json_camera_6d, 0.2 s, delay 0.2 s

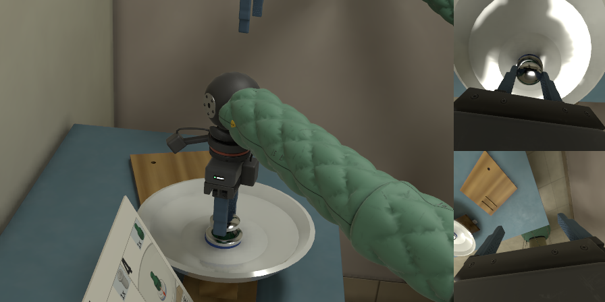R 50 -278 1506, -6 88 47, 26 -44 86, 110. L -3 110 1164, -6 88 47, 26 -44 86, 48. Camera 765, 6 -88 -47
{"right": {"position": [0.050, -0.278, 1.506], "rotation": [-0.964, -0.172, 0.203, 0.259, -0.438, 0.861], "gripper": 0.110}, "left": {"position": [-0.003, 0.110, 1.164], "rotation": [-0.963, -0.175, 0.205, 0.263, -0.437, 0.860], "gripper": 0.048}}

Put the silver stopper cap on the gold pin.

{"right": {"position": [0.050, -0.278, 1.506], "rotation": [-0.964, -0.171, 0.203, 0.259, -0.439, 0.860], "gripper": 0.110}, "left": {"position": [-0.003, 0.111, 1.164], "rotation": [-0.963, -0.174, 0.206, 0.263, -0.437, 0.860], "gripper": 0.058}}
